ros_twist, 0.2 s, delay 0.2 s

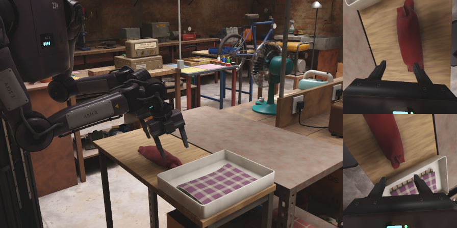R 472 64 97, 24 13 -96, 85 45 27, 72. L 387 223 97, 25 12 -96, -85 -45 -27, 72. Base. Camera 631 -893 526, -16 94 -30, 99 16 -3

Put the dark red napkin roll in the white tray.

right_twist: {linear: {x: -0.004, y: 0.008, z: -0.003}, angular: {x: 0.01, y: -0.01, z: 0.01}}
right_gripper: {position: 0.075}
left_twist: {linear: {x: -0.008, y: 0.007, z: -0.002}, angular: {x: 0.01, y: 0.00, z: 0.03}}
left_gripper: {position: 0.075}
cmd_vel: {linear: {x: 0.000, y: 0.000}, angular: {z: 0.00}}
